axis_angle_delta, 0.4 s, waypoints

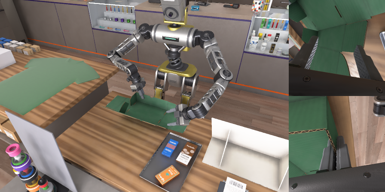R 365 -84 57, -1 34 -94, -100 1 2, 3. L 528 180 95, -8 -79 -61, 70 39 -60, 64. Base. Camera 1355 516 892, -70 -42 -58, -48 87 -4

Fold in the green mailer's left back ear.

right position: 0.0 0.0 0.0; rotation: 0.20 0.92 0.34 0.3; gripper: 0.0
left position: 1.2 -2.5 -4.7; rotation: 0.48 0.39 0.79 0.9
base: 0.0 0.0 0.0
